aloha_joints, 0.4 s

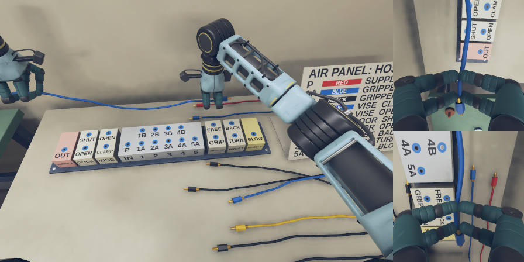R joints 68 4 -56 58 53 -103 38, 570 -42 133, 0 0 -100, 100 9 0, 0, tips 19 -7 109, 19 7 109, -19 9 109, -19 -9 109. L joints 68 61 -49 77 74 -108 17, 515 444 216, 0 0 -100, -99 -13 0, 0, tips 19 7 108, 19 -7 109, -19 -9 109, -19 9 110. Torso joints 706. Base. Head 0 54. Camera 130 2 596, 58 0 -82, 0 -100 0
[1.179, 1.062, -0.851, 1.348, 1.287, -1.882, 0.297, 0.00, 0.019, 0.007, 0.108, 0.019, -0.007, 0.109, -0.019, -0.009, 0.109, -0.019, 0.009, 0.110, 1.180, 0.073, -0.976, 1.021, 0.926, -1.791, 0.665, 0.00, 0.019, -0.007, 0.109, 0.019, 0.007, 0.109, -0.019, 0.009, 0.109, -0.019, -0.009, 0.109, 0.706, 0.000, 0.000, 0.000, 0.001, 0.949]

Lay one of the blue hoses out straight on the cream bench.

[1.186, 1.045, -0.857, 1.326, 1.278, -1.881, 0.291, 0.00, 0.019, -0.001, 0.102, 0.019, 0.004, 0.099, -0.019, 0.004, 0.099, -0.019, -0.004, 0.098, 1.186, 0.065, -0.976, 0.989, 0.926, -1.780, 0.648, 0.00, 0.019, 0.001, 0.102, 0.019, -0.004, 0.099, -0.019, -0.004, 0.099, -0.019, 0.004, 0.099, 0.706, -0.103, 0.009, 0.036, 0.000, 0.949]
